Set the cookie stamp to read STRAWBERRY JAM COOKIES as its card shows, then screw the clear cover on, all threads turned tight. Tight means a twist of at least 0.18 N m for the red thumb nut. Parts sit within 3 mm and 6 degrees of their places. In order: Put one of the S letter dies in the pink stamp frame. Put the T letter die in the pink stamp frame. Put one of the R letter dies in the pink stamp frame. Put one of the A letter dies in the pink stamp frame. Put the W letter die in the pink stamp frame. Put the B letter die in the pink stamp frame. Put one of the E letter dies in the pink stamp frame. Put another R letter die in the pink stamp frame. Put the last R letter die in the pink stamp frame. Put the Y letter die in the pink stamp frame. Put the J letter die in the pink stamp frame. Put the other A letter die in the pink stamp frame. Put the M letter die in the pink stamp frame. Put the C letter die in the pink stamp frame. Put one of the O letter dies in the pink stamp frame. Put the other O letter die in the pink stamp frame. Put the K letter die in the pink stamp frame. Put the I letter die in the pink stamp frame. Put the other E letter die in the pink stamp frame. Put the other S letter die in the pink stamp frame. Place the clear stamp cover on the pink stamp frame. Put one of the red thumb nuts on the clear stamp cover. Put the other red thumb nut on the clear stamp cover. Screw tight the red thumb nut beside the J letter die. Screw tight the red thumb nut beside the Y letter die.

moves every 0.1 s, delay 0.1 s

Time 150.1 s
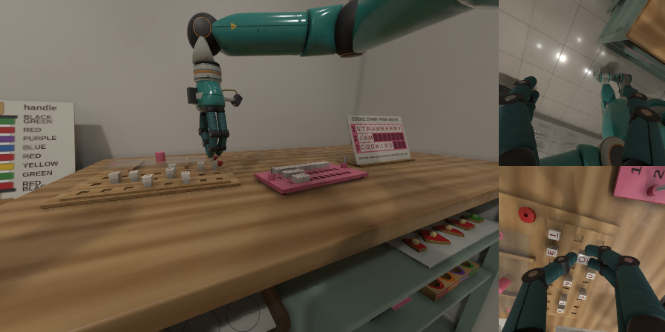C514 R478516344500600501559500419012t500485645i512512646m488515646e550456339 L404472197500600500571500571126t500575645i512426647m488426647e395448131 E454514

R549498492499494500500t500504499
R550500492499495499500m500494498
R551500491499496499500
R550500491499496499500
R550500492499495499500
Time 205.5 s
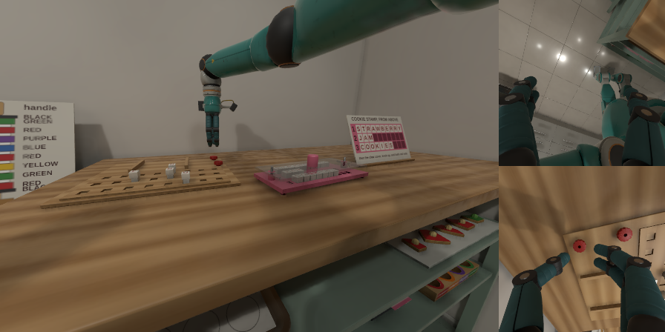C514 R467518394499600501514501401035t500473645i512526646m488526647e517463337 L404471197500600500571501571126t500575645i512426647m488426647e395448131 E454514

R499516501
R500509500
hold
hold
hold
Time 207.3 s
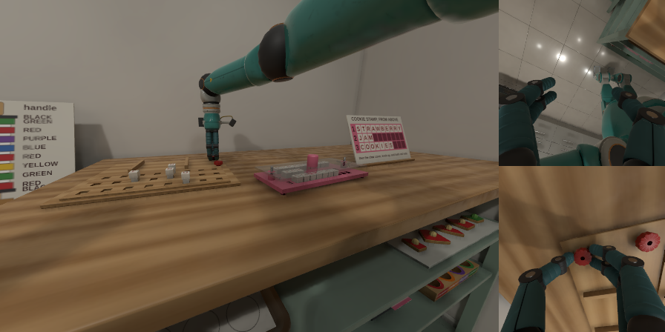C514 R466530396500600501514501401020t500481646i512518647m488518647e514469337 L404471197500600500571501571081t500554646i512455647m488455647e395448131 E454514

Rt500499500i500494500m500499499 Lt500491500i500512500m500512500
R500499500t500504499i500498499m500496499 Lt500491500i500512500m500512500
R500491500t500509497i500497498m500495498 Lt500491500i500512500m500512500
R501479499t500511497i500497498m500493498 Lt500491500i500506500m500506500
R505468493t500508497m500494498 Lt500489500i500506500m500506500
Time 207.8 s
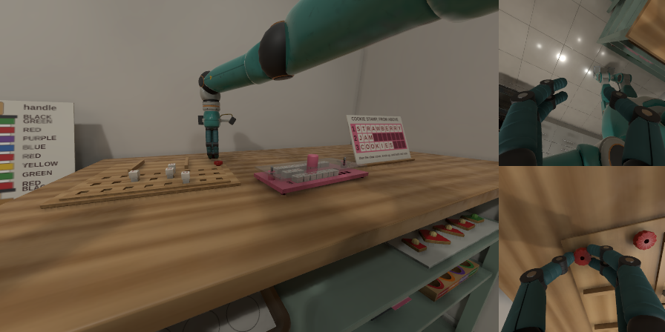C514 R466527395500600501514502401018t500482646i512516647m488517647e514468337 L404471197500600500571501571051t500540646i512472647m488472647e395448131 E454514

R510464486i500495498 Lt500488500i500504500
R516473479 Lt500494499i500502499m500502499
R521485473m500493497 Lt500496499i500505499m500505499
R525494467t500509497i500494498m500492497e551487504 Lt500495500i500501500m500501500
R528498462 Lt500496500i500502500m500502500
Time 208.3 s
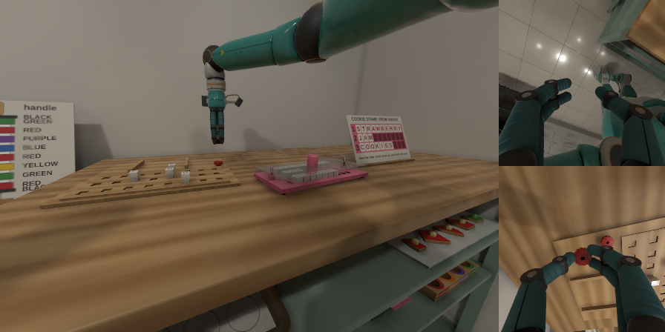C514 R474513385500600502513502401017t500482645i512516647m488516647e532459340 L404471197500600500571500571034t500529645i512478646m488478646e395448131 E454514

R530499458 Lt500499500i500499500m500499500
R532500456 Lt500498500m500499500
R532500457
R532501457
R531501457
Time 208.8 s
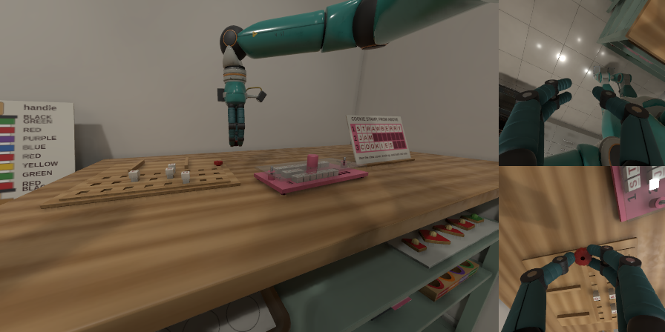C514 R491513362499600502513502401017t500482645i512516647m488516647e559453337 L404471197500600500571500571030t500524646i512477646m488477646e395448131 E454514

R531501457499500500500
R530501460
R525501466
R520502472
R517504477
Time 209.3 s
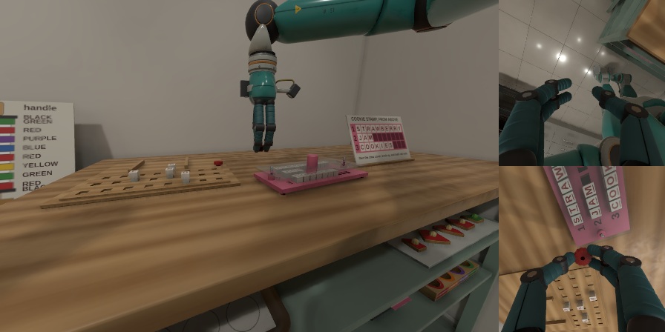C514 R505513342499600502513502401017t500482645i512516647m488516647e578449329 L404471197500600500571500571030t500524646i512477646m488477646e395448131 E454514

R513507482
R508511489
R504512495
R501507498
hold
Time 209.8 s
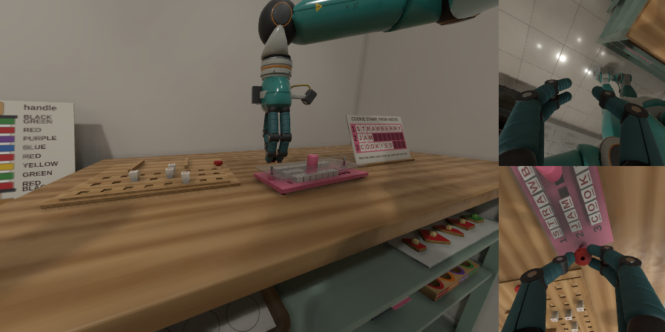C514 R511518333499600501513502401017t500482645i512516647m488516647e584448325 L404471197500600500571501571030t500524646i512477646m488477646e395448131 E454514

R500500500
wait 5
R500501500
R500503500
R500504500
R500504500
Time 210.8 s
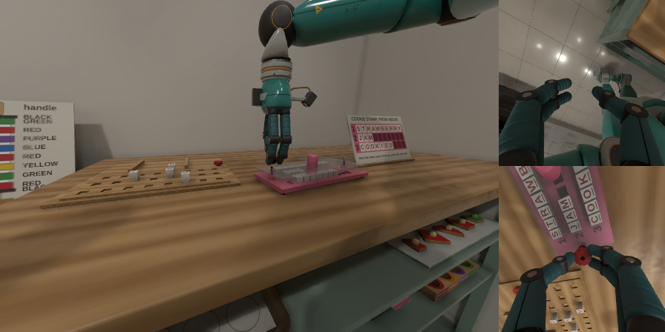C514 R511519333499600501513501401017t500482645i512516647m488516647e584449325 L404471197500600500571501571030t500524646i512477646m488477646e395448131 E454514

R500505500
R501506500
R501506500
R500504500
hold
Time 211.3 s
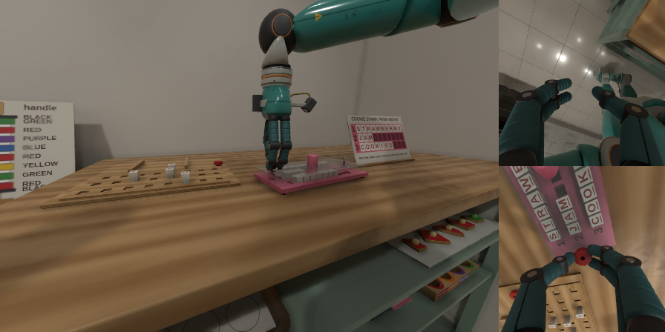C514 R511522333499600501513501401017t500482645i512516647m488516647e584449325 L404471197500600500571501571030t500524646i512477646m488477646e395448131 E454514

hold
Rt500508497i500495498m500494498
Rt500503499i500498499m500497499
Rt500499500i500501500m500501500
Rt500498500i500502500m500502500
Rt500497500i500503500m500503500
Rt500496500i500504500m500504500
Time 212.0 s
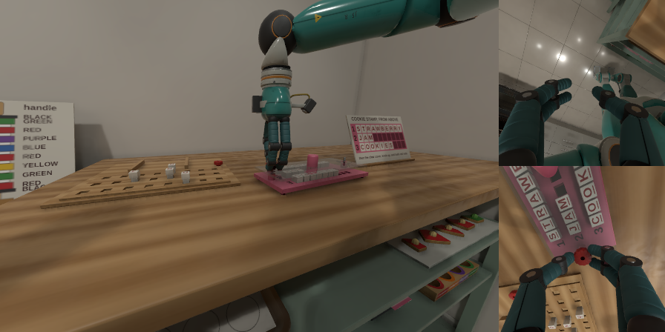C514 R511522333499600501513501401020t500480646i512517647m488518647e584449325 L404471197500600500571501571030t500524646i512477646m488477646e395448131 E454514

Rt500495500i500506500m500506500
hold
hold
Rm500501500
hold
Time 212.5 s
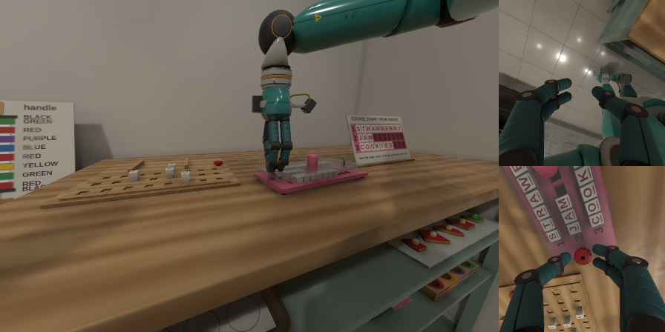C514 R511522333499600501513501401032t500475646i512523647m488524647e584449325 L404471197500600500571501571030t500524646i512477646m488477646e395448131 E454514

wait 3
R500498500
R499491502
R497483504t500498500i500502500m500501500
R488481513500498500500
R478484523500496500500
R474491528499491500500e473504516
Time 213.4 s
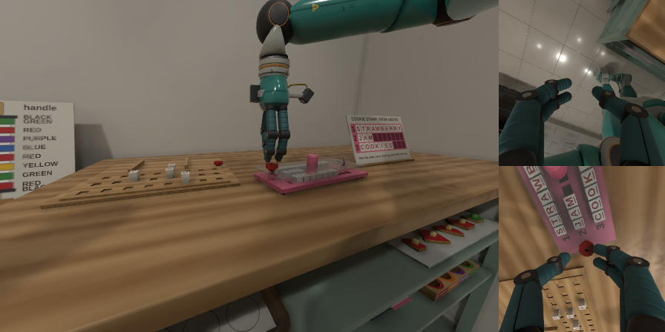C514 R508516336499600502514502401034t500474646i512525647m488525647e582449326 L404471197500600500571501571030t500524646i512477646m488477646e395448131 E454514

R474496528500486500500e471503515
R471498531500484500500e468504515
R467500536500484500500
R464500539501485500500
R464500539501485500500
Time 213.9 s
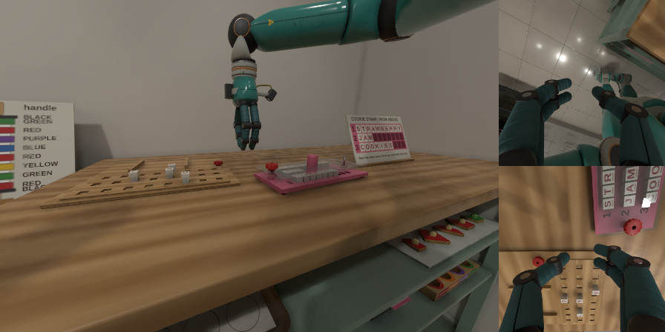C514 R493513353499600500538500407035t500473646i512526647m488525647e566452335 L404471197500600500571501571030t500524646i512477646m488477646e395448131 E454514

R469501534500485500500
R476502527500485499500
R481504522501490500500
R484507518501495500500
R488514512
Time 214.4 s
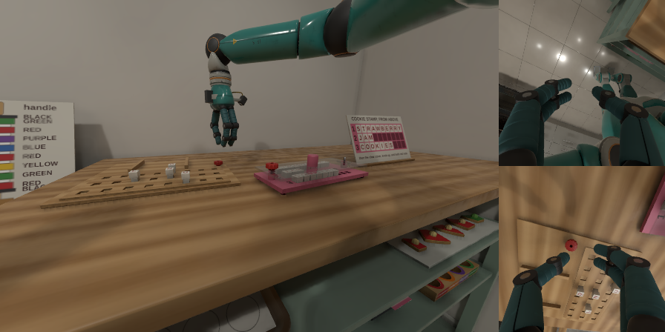C514 R478514371500600499560499420035t500473646i512526647m488525647e546456340 L404471197500600500571501571030t500524646i512477646m488477646e395448131 E454514

R493521507
R497522504
R499518502
R500511500
hold
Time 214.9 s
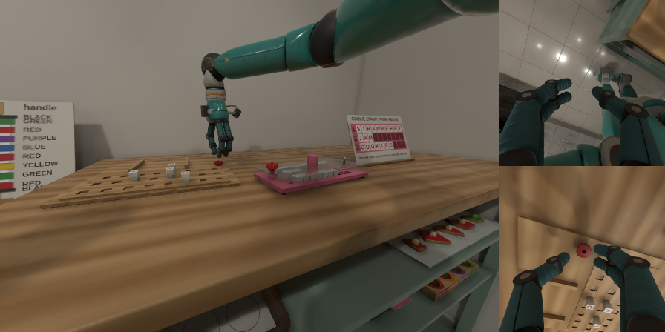C514 R474523375500600499561499421035t500473646i512526647m488525647e540461341 L404471197500600500571501571030t500524646i512477646m488477646e395448131 E454514

hold
hold
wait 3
R500504499t500501500i500499500
R499509498m500498500
R499511498t500502500i500498500
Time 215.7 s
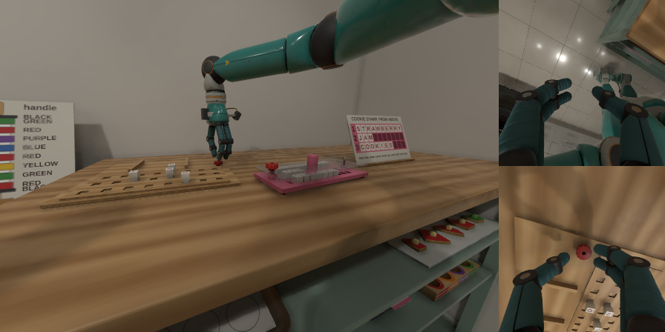C514 R474524374500600500561500421035t500473646i512526647m488525647e541462341 L404471197500600500571501571030t500524646i512477646m488477646e395448131 E454514

R499509499t500505500i500496500m500494500
R500507500t500505500i500495500m500494500
Rt500506500i500495500m500493499
R500502500t500505500i500495500m500493499
Rt500505500i500495500m500494500
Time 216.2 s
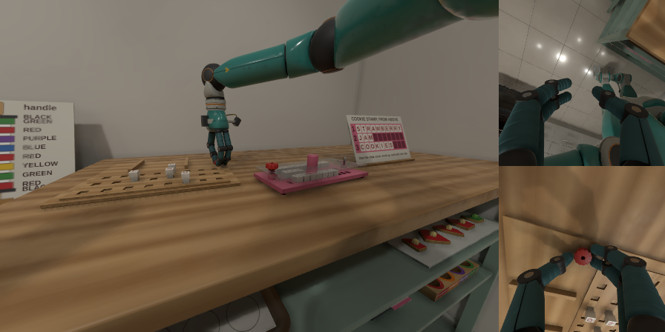C514 R474529374500600500561500421024t500479646i512520647m488519647e541463341 L404471197500600500571501571030t500524646i512477646m488477646e395448131 E454514

Rt500500499i500495500m500499500
R500500500i500495500
Rt500505498i500498499m500496498
R500499500t500510498i500497499m500493498
R500490500i500497498e501493499
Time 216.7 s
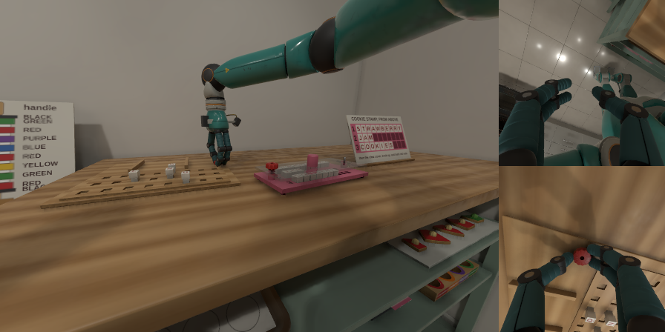C514 R474529374500600500561500421020t500479645i512516647m488517647e541463341 L404471197500600500571501571030t500524646i512477646m488477646e395448131 E454514

R500479500t500508498e502488498
R500469500
R500464500i500495498
R500469500
R500479500
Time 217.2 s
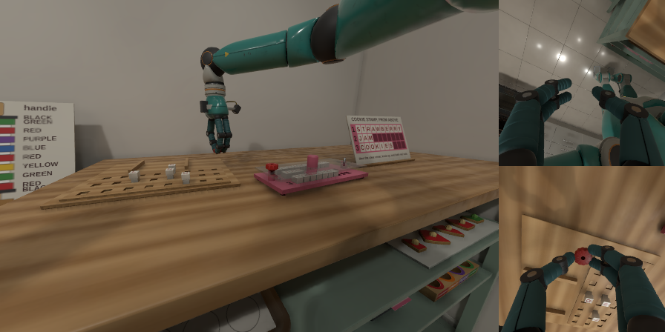C514 R474518374500600500561500421019t500482646i512517647m488517647e541458340 L404472197500600500571501571030t500524646i512477646m488477646e395448131 E454514

R500490500500500500500
hold
hold
R500500500
B499500499
B498499492
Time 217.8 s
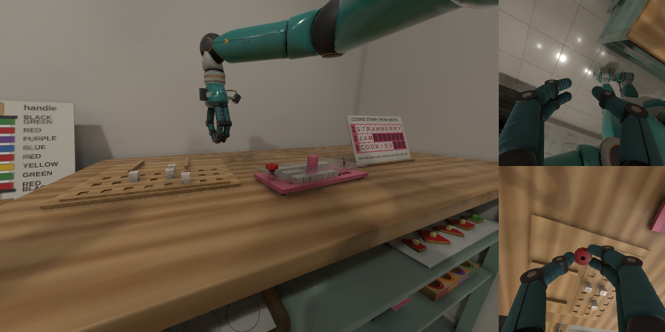C514 R474512374500600500561500421018t500482646i512517646m488517647e541456340 L404472197500600500571501571030t500524646i512477646m488477646e395448131 E454514

B496497480
B493494465
B490492452
B488491441
B486490433
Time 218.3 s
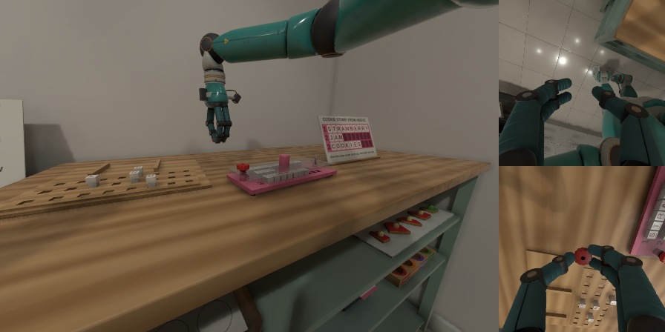C514 R474512374500600500561500421018t500482646i512517646m488517647e537456341 L404472197500600500571501571030t500524646i512477646m488477646e396448128 E454514

B485489429
B485489428
B486490430
B487491435
B488492443
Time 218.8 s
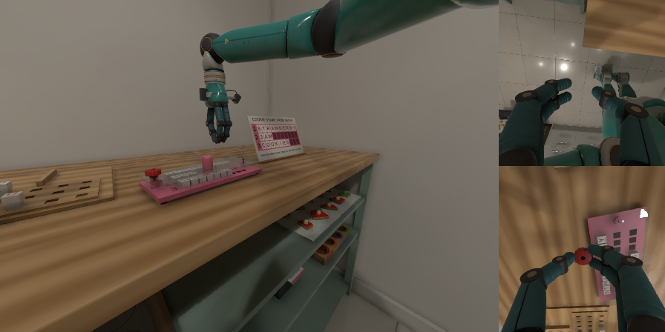C514 R474512374500600500561500421018t500482646i512517646m488517647e536456341 L404472197500600499571501571030t500524646i512477646m488477646e396448128 E454514

B490493454
B493494466
B496497480
hold
hold
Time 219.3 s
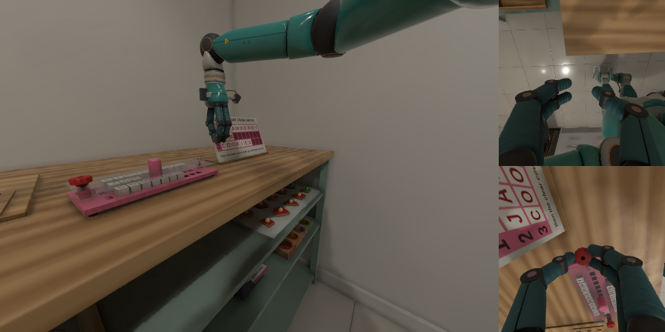C514 R474512374500600500561500421018t500482646i512517646m488517647e540456340 L404472197500600499571501571030t500524646i512477646m488477646e395448131 E454514

hold
hold
hold
hold
Ri500496499m500492497
hold
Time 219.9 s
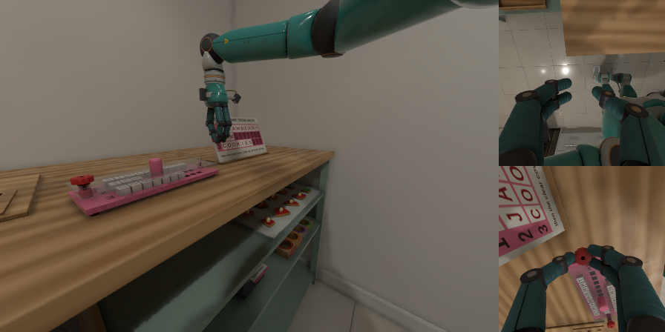C514 R474512374500600500561500421018t500482646i512517646m488517647e541456340 L404472197500600500571501571030t500524646i512477646m488477646e395448131 E454514

hold
E506500
E527500
E558500
E588500
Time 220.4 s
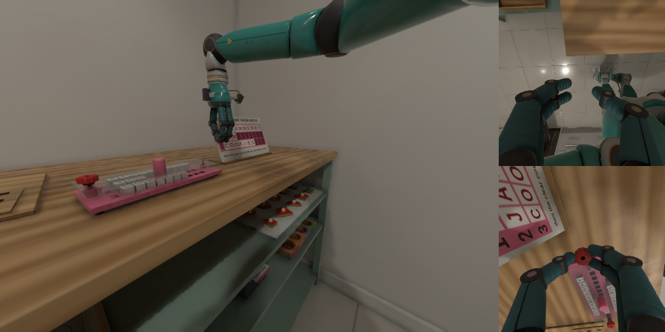C514 R476512374500600500560500420018t500481646i512517647m488517647e542456339 L404472198500600500572501570030t500524646i512477646m488477646e394448133 E455514

E603500
E597500
E570500
hold
hold
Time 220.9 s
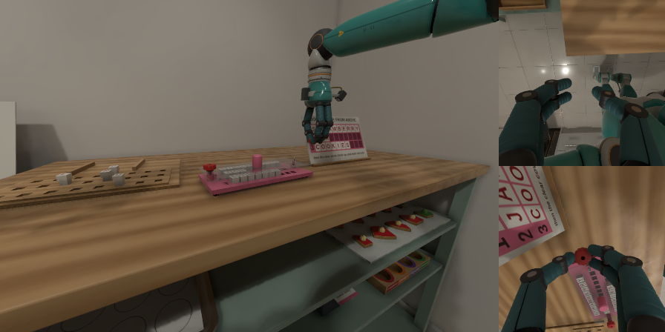C514 R550512366500600500515500401018t500481646i512517647m488517647e592456304 L404472244500600500596501528030t500524646i512477646m488477646e364448191 E483514

hold
hold
hold
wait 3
L500501502500501499500
L499502504501504497500
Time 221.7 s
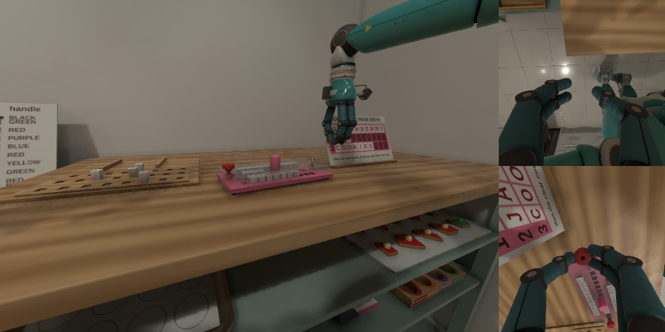C514 R558512362500600500510500400018t500481646i512517647m488517647e597456298 L405472249499600500597501522030t500524646i512477646m488477646e363448199 E486514

L498502507502506496500
L498503511502508495500e496512508
L499505514502511493500e495516511
L500506517503514492500e495519515
L501507521504516492500e495521518
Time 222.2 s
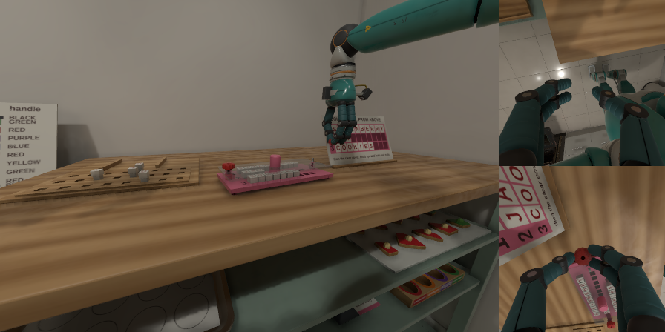C514 R558512362500600500510500400018t500481646i512517647m488517647e597456298 L405473254508600502599491510030t500524646i512477646m488477646e361453202 E486514

L503508525505519492500e496522522
L507509528505521491500e498522527
L511509531506524492500e501519533
L516509534507526493500e504518538
L522509535507528494500e507515541
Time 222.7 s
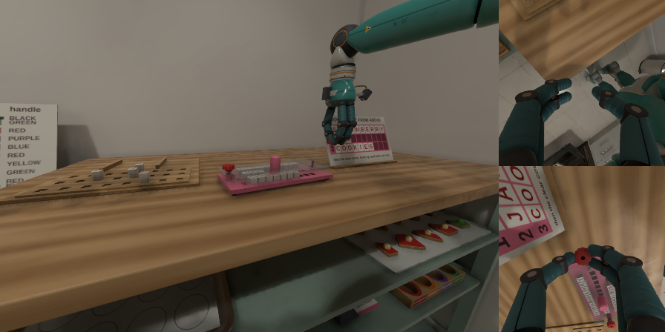C514 R558512362500600500510500400018t500481646i512517647m488517647e597456298 L409478270527596504591476467030t500524646i512477646m488477646e360465215 E486514

L527507536507530495500e511509544
L532508536507531497500e515505546
L536507535508532499500e518500545
L539505533509532501500e523494546
L542504530508532503500e526491545
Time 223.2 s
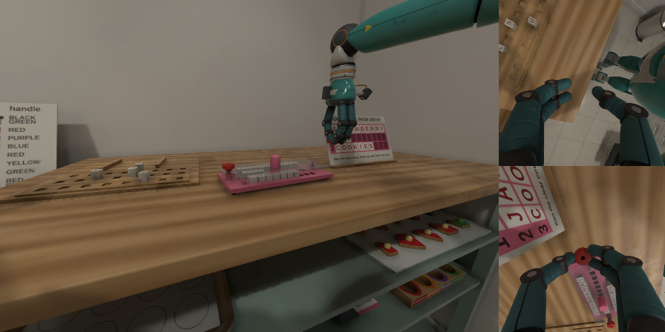C514 R558512362500600500510500400018t500481646i512517647m488517647e597456298 L426482289534594498556478420030t500524646i512477646m488477646e367469240 E486514

L542503527508531505500e528485541
L541502524508530506500e529482536
L539502520507529507500e531478532
L536502517506527508500e530479527
L532501514506524509500e530478523
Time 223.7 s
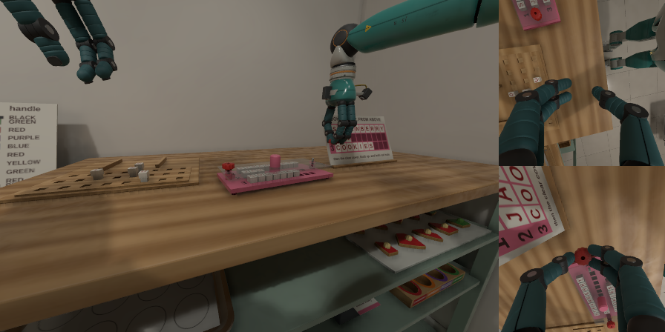C514 R558512362500600500510500400018t500481646i512517647m488517647e597456298 L447484302521598494504493400030t500524646i512477646m488477646e383461261 E486514

L528502512506521509500e528481519
L523500510505518508500e525480514
L518500508504515508500e521483510
L514499506504512507500e517485507
L510501504503509505500e513489505
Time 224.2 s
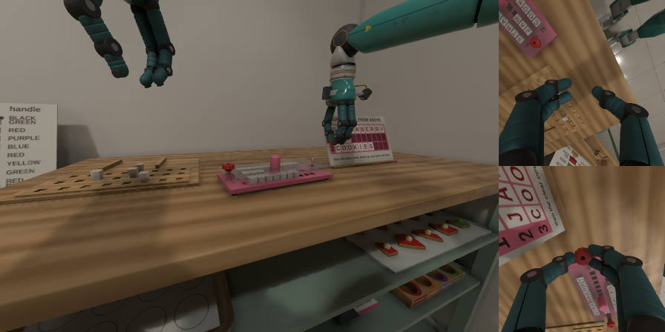C514 R558512362500600500510500400018t500481646i512517647m488517647e597456298 L460485307504600498469500405030t500524646i512477646m488477646e398450271 E486514

L506500502501506503500e507494503
L503498501
hold
hold
R499500499500491500500 L501502502501490500500e500491497
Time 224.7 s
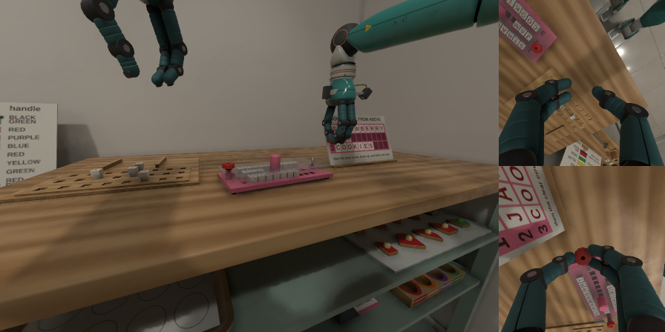C514 R558511362500600500510500400018t500481646i512517647m488517647e597456298 L462484309500600500462500407030t500524646i512477646m488477646e402447272 E486514

R497500499500481500500e500497499 L503504504501478500500e501487496
R495500498500470500500 L506505505501466499500e505489499
R494503497500460499500 L507510507500457499500
R492498499501455500500 L508506509501452500500
R493502497500453500500t500508497i500494498m500492497 L507509508501450500500
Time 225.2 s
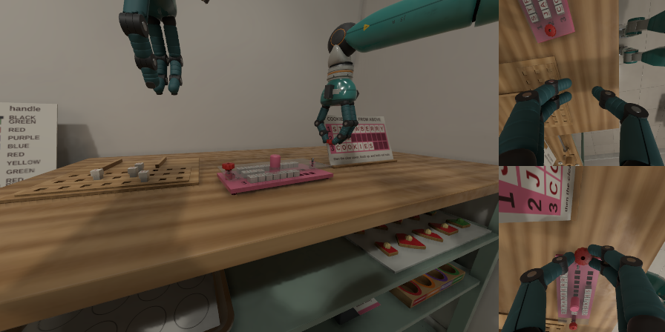C514 R556512362500600500550500414018t500481646i512517647m488517647e596456299 L465487311500600500509500400030t500524646i512477646m488477646e404443272 E486514

R493502497500453500500t500509497m500491497 L508509508502449499500
R493500497500453500500 L508510508501449499500
R493500497500453500500i500494498 L508509509501449500500e510495503
R493501498500452500500 L508509509501449500500e510493502
R494501498500452500500 L508509508501449500500
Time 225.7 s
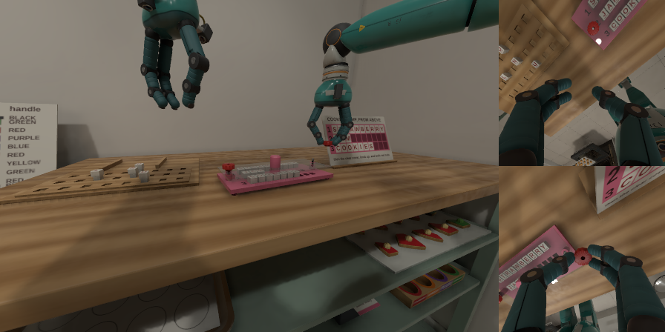C514 R553512360500600500599500484018t500482646i512517646m488517647e596458299 L469493315500600500586500449030t500524646i512477646m488477646e409442274 E486514

R494502497500453500500 L507510508501449500500
R494501498500453500500 L508508509502450500500
R494501498500453500500 L508508509502450500500
R495501498500452500500 L508509509501449499500
R496502498500452500500 L508509508501449499500
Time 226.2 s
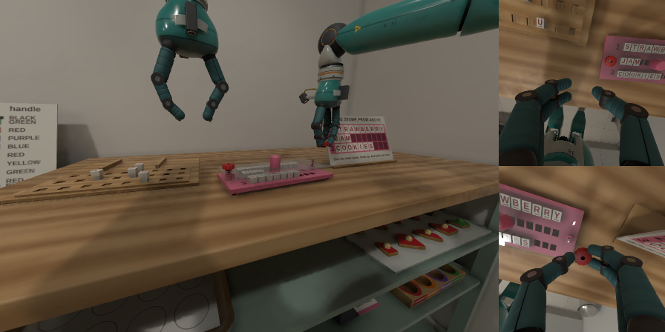C514 R549513359500600500568500573018t500482646i512517646m488517647e595459300 L474498321500600500587500549030t500524646i512477646m488477646e414441276 E486514

R495502498500453500500 L508509508501449500500
R495501498501453500500 L508509508501449500500
R496501498501453500500e499499501 L508509509501449500500
R496501499500457500500e498498501 L508509509501449500500
R495502498500472500500 L507508508502449500500
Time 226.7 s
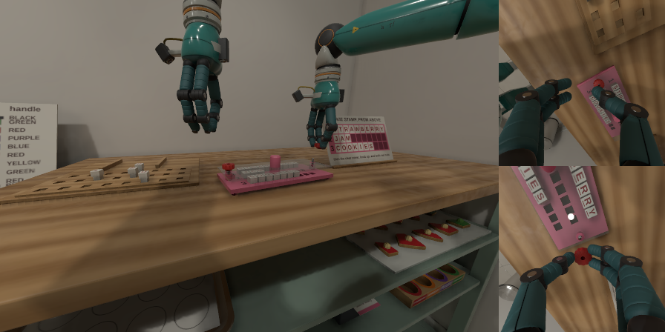C514 R546514358500600500486500599018t500482646i512517646m488517647e594460300 L478503325500600500510500600030t500524646i512477646m488477646e421441278 E486514

R493505497500487500500 L506507507502449500500
R493509497t500508497i500495498 L506506506501449499500
R494512498t500507498i500496499m500493498 L505506505501449499500
R497508499 L504505505501450500500
L504505504501449500500
